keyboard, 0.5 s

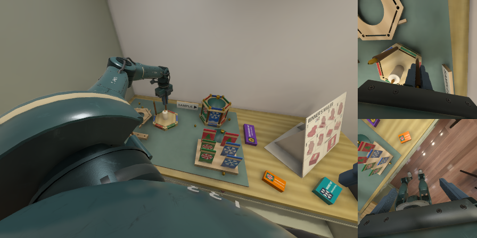R 307 196 25, 0 100 0, 67 0 -74, 110. L -93 485 666, 0 100 0, 67 0 74, 10. Base. Head 48 44. Camera 593, 0 69 72, 100 0 0

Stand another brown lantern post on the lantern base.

L> d1 f5 w1 x10
